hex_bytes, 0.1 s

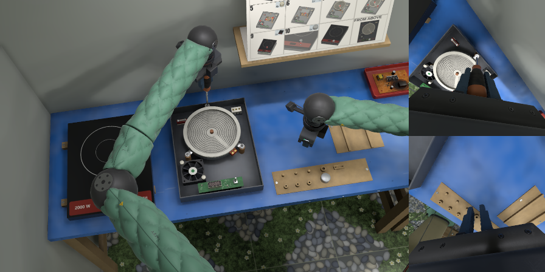R 277 1297 648, 0 100 0, 45 0 89, 14. L -52 1210 833, 0 100 0, 72 0 69, 29. Base. Camera 1415, -4 89 46, 100 5 0

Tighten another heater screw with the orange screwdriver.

800800800800800800DF77FC8038288027FC7D0FFF800800800
